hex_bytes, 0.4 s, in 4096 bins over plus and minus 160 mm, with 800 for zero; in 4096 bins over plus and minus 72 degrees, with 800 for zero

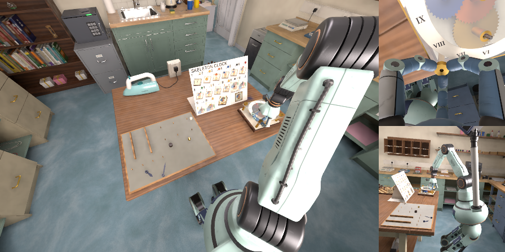R 420 598 449, 1 100 -1, 86 -1 -51, 19, tips 0 -18 132, 15 8 132, -14 10 132. Base. Head -24 55. Camera 679, 0 82 57, 100 0 0

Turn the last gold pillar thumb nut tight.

8027FC8008037FF90FF868008008007F18058027EE7F780A800800800800800
